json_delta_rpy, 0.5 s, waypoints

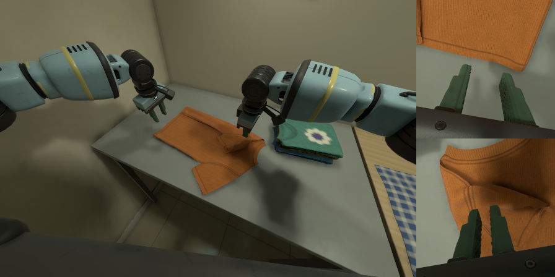R 589 -102 874, 13 -7 -99, -88 46 -15, 12. L 635 250 889, 17 1 -99, -88 46 -15, 36. Base. Head 6 49. Camera 209 8 1256, 66 7 -75, 10 -99 0

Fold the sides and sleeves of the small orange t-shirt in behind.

{"right": {"position": {"x": 17.9, "y": -20.1, "z": -50.2}, "rotation": {"roll": 3.0, "pitch": 5.6, "yaw": 0.1}}, "left": {"position": {"x": -34.2, "y": 15.8, "z": -17.7}, "rotation": {"roll": 2.6, "pitch": 5.5, "yaw": 0.1}}}
